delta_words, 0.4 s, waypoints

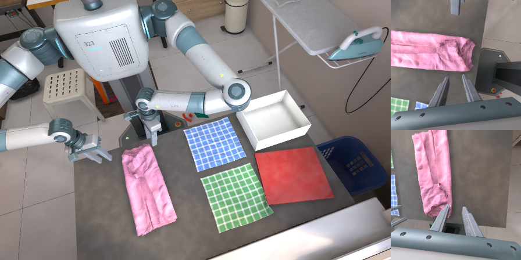R -469 917 441, 21 98 2, -97 21 -14, 40. L -266 925 536, -13 98 -12, -58 2 81, 40. Base. Camera 1048, -6 85 53, 100 7 0

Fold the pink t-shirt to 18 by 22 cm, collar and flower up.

R right 3 down 18 away 24 tipaway 6 cw 22 tipright 1 open 3 L left 23 down 18 away 18 tipnear 1 cw 6
